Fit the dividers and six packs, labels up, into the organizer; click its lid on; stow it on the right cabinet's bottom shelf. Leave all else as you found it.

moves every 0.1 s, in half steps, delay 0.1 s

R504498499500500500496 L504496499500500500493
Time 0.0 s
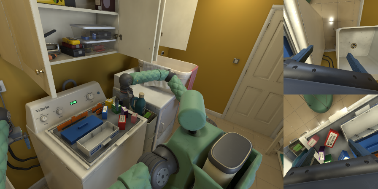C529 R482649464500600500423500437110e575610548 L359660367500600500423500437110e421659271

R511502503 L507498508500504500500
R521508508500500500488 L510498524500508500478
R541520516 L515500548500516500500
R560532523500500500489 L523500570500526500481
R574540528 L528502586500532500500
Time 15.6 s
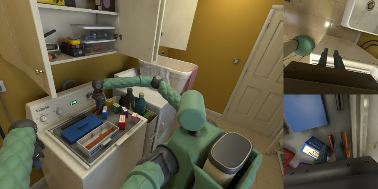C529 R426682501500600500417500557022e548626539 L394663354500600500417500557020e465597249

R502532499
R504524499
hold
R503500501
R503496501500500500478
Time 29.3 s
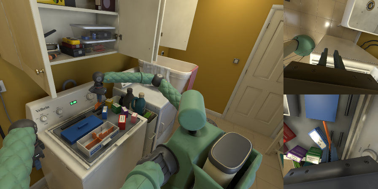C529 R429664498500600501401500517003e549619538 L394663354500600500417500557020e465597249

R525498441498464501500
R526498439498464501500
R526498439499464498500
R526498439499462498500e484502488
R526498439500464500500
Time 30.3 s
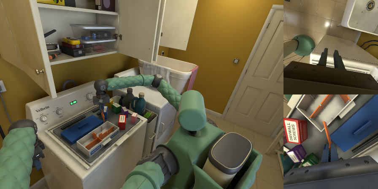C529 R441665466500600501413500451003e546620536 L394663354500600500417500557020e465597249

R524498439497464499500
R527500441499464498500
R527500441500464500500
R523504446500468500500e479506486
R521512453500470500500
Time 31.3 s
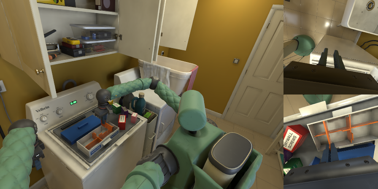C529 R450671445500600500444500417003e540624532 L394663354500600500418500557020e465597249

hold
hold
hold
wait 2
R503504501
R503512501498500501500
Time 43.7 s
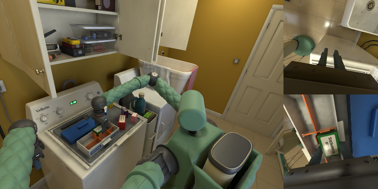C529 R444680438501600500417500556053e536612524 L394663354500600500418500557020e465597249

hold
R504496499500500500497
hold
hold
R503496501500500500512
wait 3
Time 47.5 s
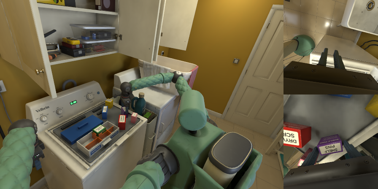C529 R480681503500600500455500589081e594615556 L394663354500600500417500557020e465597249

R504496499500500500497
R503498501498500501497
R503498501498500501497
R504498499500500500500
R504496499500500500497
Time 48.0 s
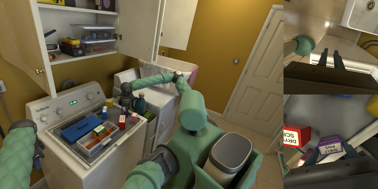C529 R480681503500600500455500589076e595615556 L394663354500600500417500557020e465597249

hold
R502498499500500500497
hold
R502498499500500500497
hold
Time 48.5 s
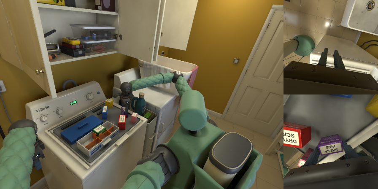C529 R480681502500600500455500589071e594615556 L394663354500600500417500557020e465597249

R503496501500500500497
R504482501500500500497
R504464499501500502497
R504436499501500502497e499472490
R504420499500500500497e498462486
R501412496500500500497
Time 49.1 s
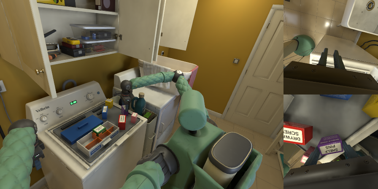C529 R480672503500600500455500589070e596609554 L394663354500600500417500556020e465597249

R498424488500502500497
R491448465500512500497
R483472442500526500497
R475488422500534500497e441466469
R474494414500536500497
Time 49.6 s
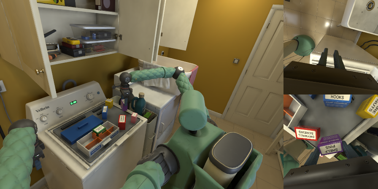C529 R477658494500600500467500594070e589600549 L394663354500600500417500556020e465597249

R473496410500538500497
R475496409500538500497
R475498411501536502497
R473496410499536503497e432468453
R473496410498536501497
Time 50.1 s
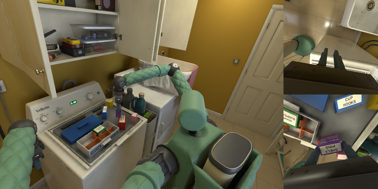C529 R469658470500600501501499600070e573591538 L394663354500600500418500557020e465597249

R473496410500538500497
R473498410500538500497
R473498410500536500497
R473496412501536502497
R475496416499536503497e440472433
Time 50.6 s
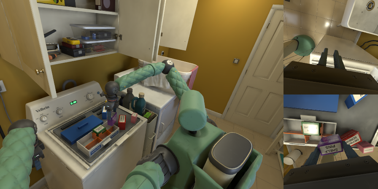C529 R461658445500600500534499594070e557582522 L394663354500600500417500557020e465597249

R477498423498534501497
R483502434500528500500
R488510458501518502497
R496516480499508503497
R503512495498502501497
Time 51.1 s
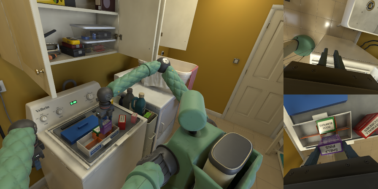C529 R455660429500600500556500583070e548577511 L394663354500600500418500557020e465597249

R504502501500500500497
R504496499500498500497
R503496497500498500497
R502496499500500500497
R503496501500500500497
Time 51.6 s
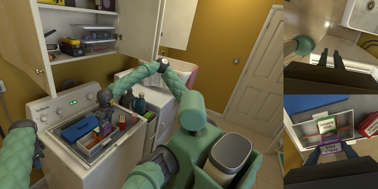C529 R455661428500600500556500583070e548577511 L394663354500600500417500557020e465597249

R503496501500500500497
R504498501500500500497
R504498499501500502497
R504496499501500502497
R502502499
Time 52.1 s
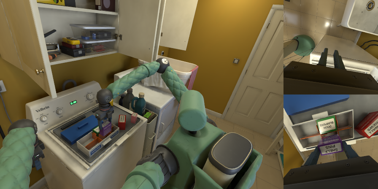C529 R455662429500600500556500583070e548577511 L394663354500600500417500557020e465597249

R500516500
R500524500
R503526501
R504526501
R504528499
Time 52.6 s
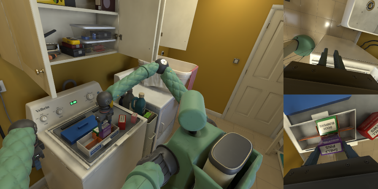C529 R455667429500600500556500583070e546580511 L394663354500600500418500557020e465597249

R504534499
R504542499
R502542499
R502536499
R502522499
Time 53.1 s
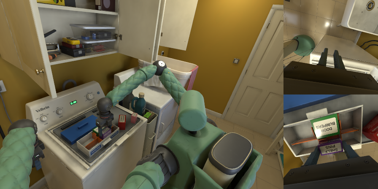C529 R455678429500600500556500583070e542584512 L394663354500600500417500557020e465597249

R504508501
hold
hold
hold
R502498499500500500512
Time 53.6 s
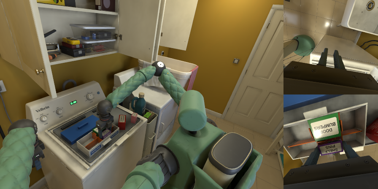C529 R455680429500600500556500583070e542585512 L394663354500600500417500557020e465597249

hold
hold
hold
R504488501
R504474501
R502460508
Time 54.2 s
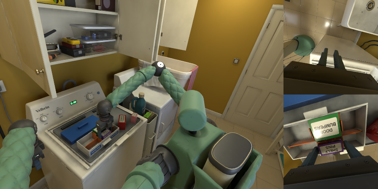C529 R455679429500600500556500583082e543584512 L394663354500600500417500557020e465597249

R501456523
R496464547500496500497e516502518
R493482576500494500500e521516533
R491494595500492500497e524528543
R490498604500490500500e526532546
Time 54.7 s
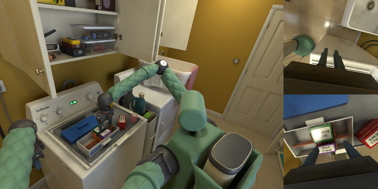C529 R454672441500600500554500584076e550585519 L394663354500600500418500557020e465597249

R488498607500490500497e525532544
R490498604500492500500e523532539
R490498604500492500497e522532537
R490496604500490500500
R489496609501490502497
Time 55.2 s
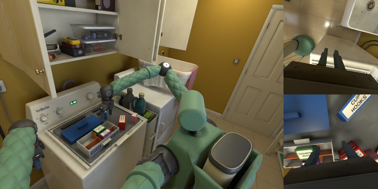C529 R450672469500600499546500589071e559592531 L394663354500600500417500556020e465597249

R489498609503492501500
R490498606502492499497
R488496605500490500500
R490498604500490500500
R490498604501492502500e505526515
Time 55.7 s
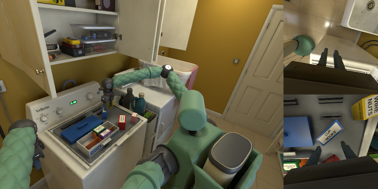C529 R446672498500600499538501593065e566600539 L394663354500600500417500556020e465597249

R490496606501492502500
R490496604503492501500
R491498595502492499500
R492498580500492500500
R496500558
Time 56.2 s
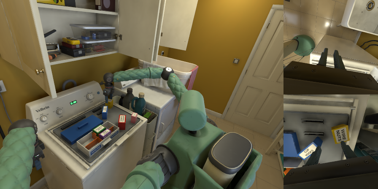C529 R443672525500600500531500595065e568605543 L394663354500600500417500556020e465597249

R498508534503498501500
R501508515503498501500
R502502506
hold
hold
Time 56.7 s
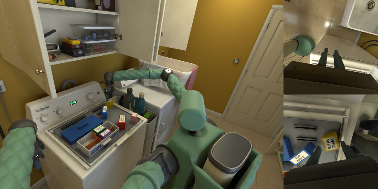C529 R442674532500600500529500596065e569607544 L394663354500600500417500556020e465597249

hold
R502512499
R502528499
R502536499
R503528501500498500500
R504514499
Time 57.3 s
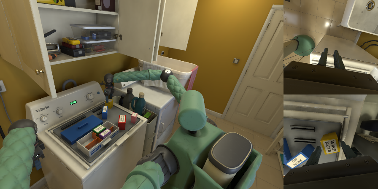C529 R442680532500600500529500596065e568610545 L394663354500600500417500557020e465597249

R504502499
hold
R504496499500500500497
R502498499500500500497
R503498501e485502494
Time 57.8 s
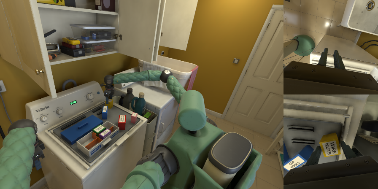C529 R442681532500600500528500596065e568611545 L394663354500600500417500556020e465597249

hold
R504496499500500500497
hold
R504496499500500500497
hold
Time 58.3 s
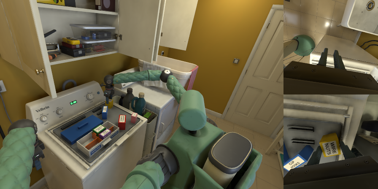C529 R442681532500600500528500596055e568610545 L394663354500600500417500557020e465597249

R502496499500500500497
hold
R503498501500500500497
hold
R504496501501500502497
R504482499501500502497
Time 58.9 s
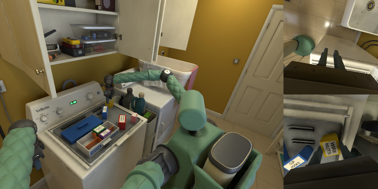C529 R442681532500600500528500596053e568610545 L394663354500600500417500556020e465597249

R504460499500500500497
R504434499500500500497
R504416499500500500497
R504412494500500500497
R506426485500498500497
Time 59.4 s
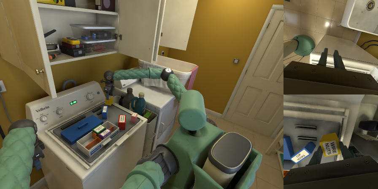C529 R442667532500600500528500596053e569603543 L394663354500600500417500556020e465597249

R507450464500484500497e489480485
R510472440500470500497
R513490424500464500497
R516494419500462500497
R516496415500462500497
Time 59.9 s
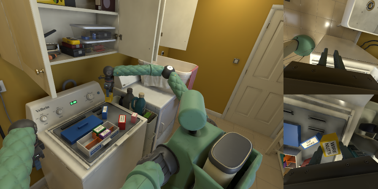C529 R444658518500600500507500600053e569599541 L394663354500600500417500557020e465597249

R516498415500462500497
R515498415498462501497
R515496417498462501497e477500488
R515496417500462500497
R517496417500464500497
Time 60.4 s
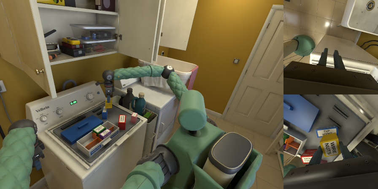C529 R447658496499600500471500596053e566598539 L394663354500600500418500557020e465597249

R516498419499464498497
R516496419500462500500
R515498415500462500497
R515496417498464501497
R515498417498462501500e462504479
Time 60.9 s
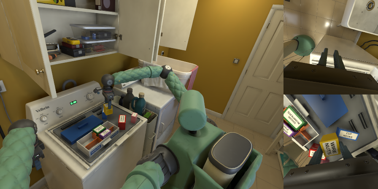C529 R450658474500600501441499581053e560598535 L394663354500600500417500557020e465597249

R516498419500462500500
R515498424500466500500
R513502431500468500500
R509510457500480500500
R508518479
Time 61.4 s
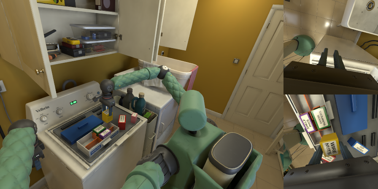C529 R453659454499600501418499558053e553599531 L394663354500600500417500557020e465597249

R504512494498498501500
R504502499
hold
hold
hold
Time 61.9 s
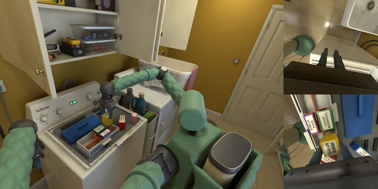C529 R454662452499600500417500556053e553600532 L394663354500600500418500557020e465597249

hold
hold
R502510499
R502522499501500497500
R502526499
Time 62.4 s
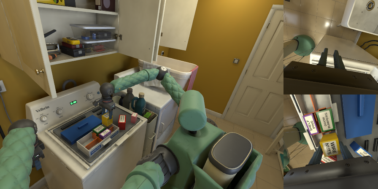C529 R453664452500600500417500556053e552601531 L394663354500600500417500556020e465597249

R502526499500500500500
R504528499
R504530501
R504538501e485518499
R504544499
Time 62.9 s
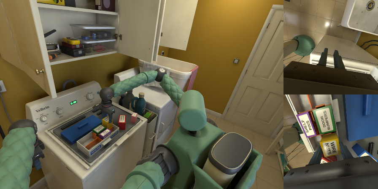C529 R453673452501600500417500556053e550605532 L394663354500600500417500557020e465597249

R502538499
R502530499
R504516499
hold
hold
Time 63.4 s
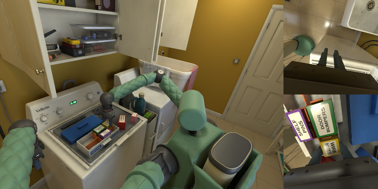C529 R453680452500600500417500556053e549608533 L394663354500600500418500557020e465597249

hold
R502498499500500500512
hold
hold
hold
R504494501
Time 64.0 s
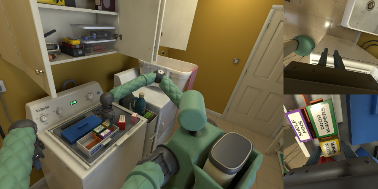C529 R453680452500600500417500556065e549608533 L394663354500600500417500557020e465597249

R504480501
R505466503500500500497
R516458510500498500500
R533460519500494500500
R556472536500490500497
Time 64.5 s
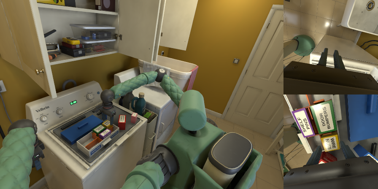C529 R456673454500600500416500555062e554605535 L394663354500600500418500557020e465597249

R577488551500486500500e569504543
R589498559500484500497e581510549
R591498561500484500500e585514548
R589496561500484500497e586518546
R589498559500484500500e589520542
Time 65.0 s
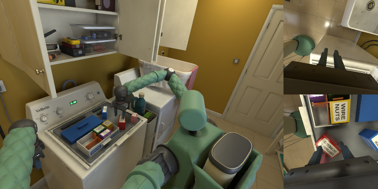C529 R478672470499600500409499542053e578607548 L394663354500600500417500556020e465597249

R589498559499484498497e593522539
R588498558499484498500e591524534
R576498551500486500500e580520525
R562500541500490500500
R542506526499494498500
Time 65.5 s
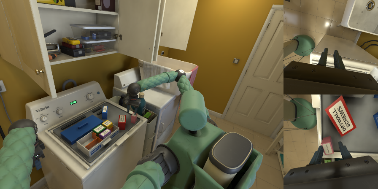C529 R499672484499600500405499530050e603612556 L394663354500600500417500556020e465597249

R523510513499496498500
R510506505502498499497
hold
hold
hold
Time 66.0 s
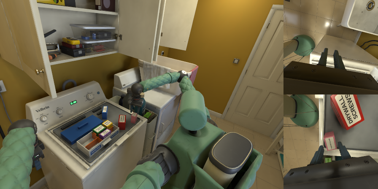C529 R502674486500600500404500528047e606613557 L394663354500600500418500557020e465597249

hold
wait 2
R502514499
R504530499
R504534499
R504528499
